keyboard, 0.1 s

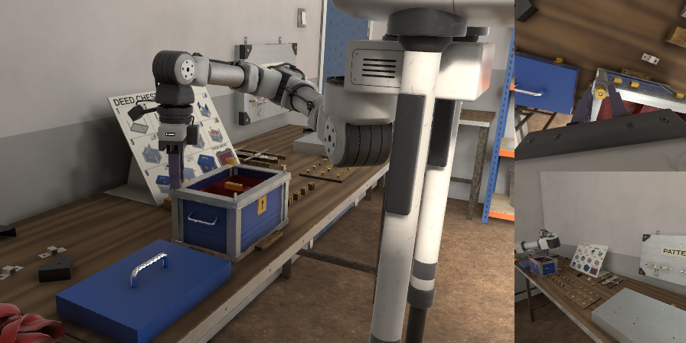R -157 301 952, 0 100 0, 2 0 100, 29. Base. Camera 445, 1 28 96, 100 -2 0

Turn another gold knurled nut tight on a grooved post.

> a1 f1 q6
